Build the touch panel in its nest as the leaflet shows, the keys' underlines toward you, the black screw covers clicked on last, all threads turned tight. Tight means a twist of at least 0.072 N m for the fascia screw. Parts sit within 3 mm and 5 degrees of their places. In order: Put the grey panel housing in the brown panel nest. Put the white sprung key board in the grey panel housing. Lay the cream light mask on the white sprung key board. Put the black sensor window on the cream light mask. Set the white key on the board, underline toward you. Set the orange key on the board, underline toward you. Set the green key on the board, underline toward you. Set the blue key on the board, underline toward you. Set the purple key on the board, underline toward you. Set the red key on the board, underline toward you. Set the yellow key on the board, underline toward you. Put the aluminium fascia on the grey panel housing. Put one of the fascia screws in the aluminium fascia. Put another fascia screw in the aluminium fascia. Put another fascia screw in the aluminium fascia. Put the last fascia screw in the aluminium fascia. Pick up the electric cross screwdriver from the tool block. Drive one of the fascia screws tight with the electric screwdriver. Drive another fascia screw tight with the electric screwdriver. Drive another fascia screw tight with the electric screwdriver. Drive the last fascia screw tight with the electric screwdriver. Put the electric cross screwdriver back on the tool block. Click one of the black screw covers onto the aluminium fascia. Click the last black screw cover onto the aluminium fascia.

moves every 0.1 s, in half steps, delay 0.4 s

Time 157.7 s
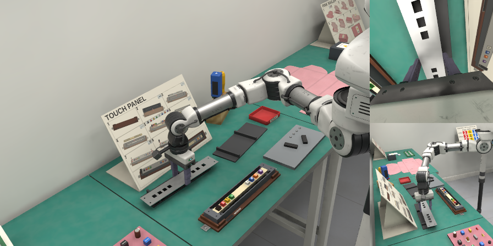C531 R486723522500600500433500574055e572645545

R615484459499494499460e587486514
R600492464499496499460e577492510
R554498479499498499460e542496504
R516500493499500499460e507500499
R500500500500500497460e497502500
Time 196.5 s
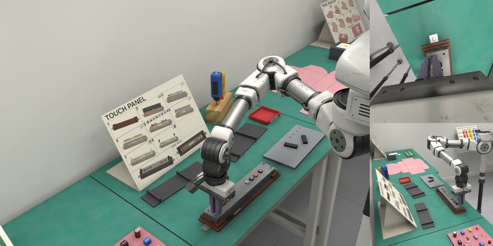C531 R513719472500600500428500569008e565635542

hold
hold
R500500500500500500507
hold
hold
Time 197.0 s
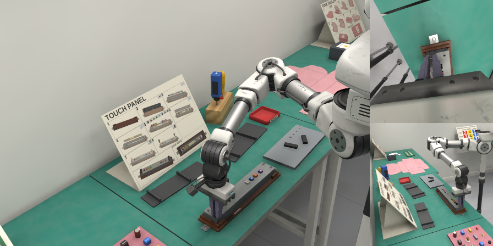C531 R513721472500600500428500569008e565636542

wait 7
R501492504
R507476510
R523466530
R545470560
R562480584
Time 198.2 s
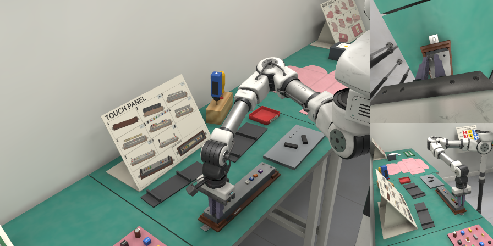C531 R513721472500600500428500569015e565636542

R570490599
R574498603
R577502603
R579504605
R577506606
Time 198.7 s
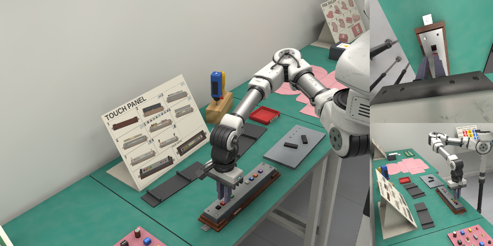C531 R522714485499600500428500569015e582630547

R576506604
R576506604
R577506606e606500461
R577506606
R576506604
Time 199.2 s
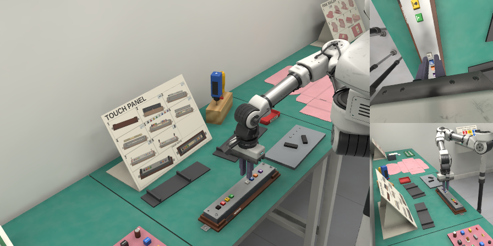C531 R545714516499600500428500569015e628625545

R576506604
R577506606500498500500
R577506606
R576506604
R574506603
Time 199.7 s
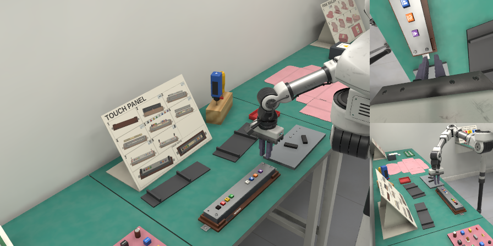C531 R567716545500600500428500569015e652625535

R569506597
R561504583
R545504562
R530502541
R516502523
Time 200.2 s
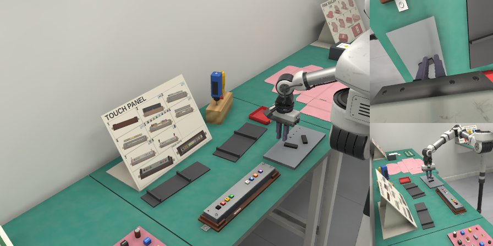C531 R588718573500600499427500568015e660629529

R507500510
hold
hold
R499518499501500499503
R499536499
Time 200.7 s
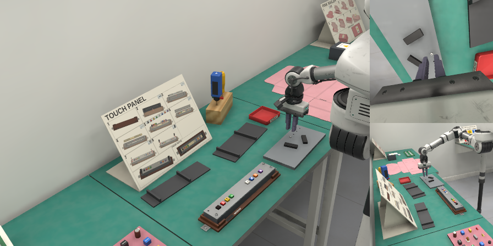C531 R597718586500600499427500568015e661631529

R499540499
R501534501
R501526501501500501503
R500516500500500500503
R500506500
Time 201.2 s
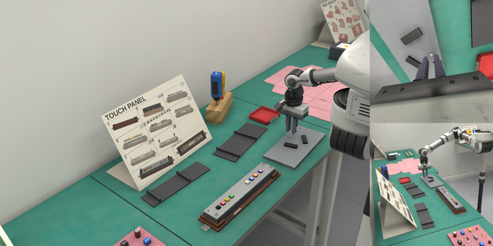C531 R597723586500600500427500568015e660634530

hold
hold
hold
hold
R500502500500500500488
